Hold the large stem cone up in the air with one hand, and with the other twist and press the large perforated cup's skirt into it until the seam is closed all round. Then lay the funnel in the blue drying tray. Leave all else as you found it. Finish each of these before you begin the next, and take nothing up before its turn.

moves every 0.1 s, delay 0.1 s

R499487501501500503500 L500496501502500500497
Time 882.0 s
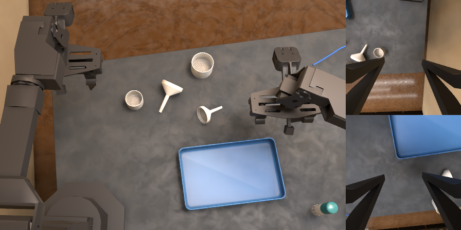C572 R559698313501600499400501500066 L449679325500600499400500500066

R496481506504497507500 L505501502502494499500
R491471514508492513500 L512508503503484498495
R485466524513485518500 L522514505502471497500
R479461533517480523500 L529517506501461496495
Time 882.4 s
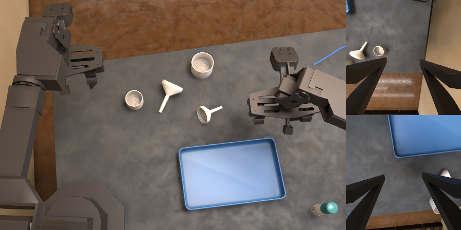C572 R558700314498600502400498495066 L451680326501600501401501490058

R475461539519477524500 L534517507499455495500
R472466541521476524500 L536517507498452495496
R471476542522476522500 L538516508497450495500
R471488543523477519500 L538515509497449495495
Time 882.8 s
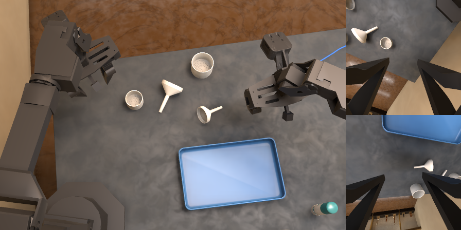C572 R550697325476596515407482468066 L460685327505600501418505443049

R470491543523477518500 L539514511497449494500
R470490542524478517500 L539512513497450494495
R470492542525479516500 L539511513496450494500
R469493542526480516500 L539510513495450494496
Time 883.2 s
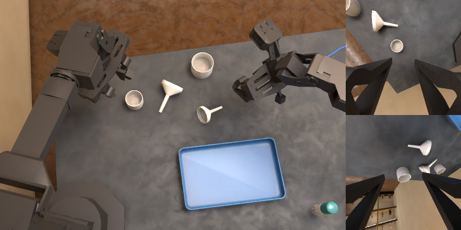C572 R542696336457586526421478443066 L470690329509600501456504410039

R470496540528482515500 L539511512494450494500
R473504537529483514500 L539511512494450494495
R477511530527486512500 L539512511493450494500
R483515521522489510500 L539512511492450494500
